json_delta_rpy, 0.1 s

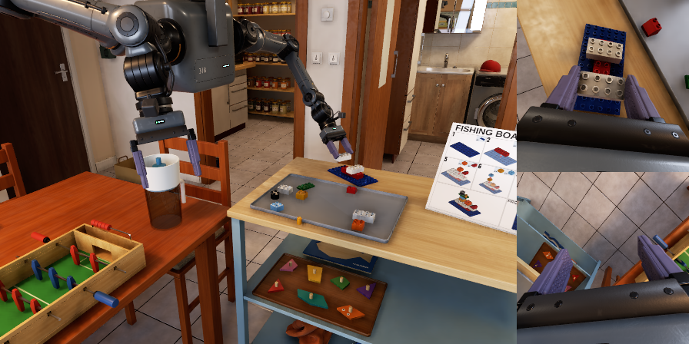R 343 -529 309, 28 -13 -95, -62 -78 -8, 94. L 432 379 80, 63 -40 -66, -53 -85 0, 62. Base. Camera 828 -1035 591, -45 81 -38, 87 48 -2

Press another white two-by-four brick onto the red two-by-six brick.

{"left": {"grip": 0.56}}
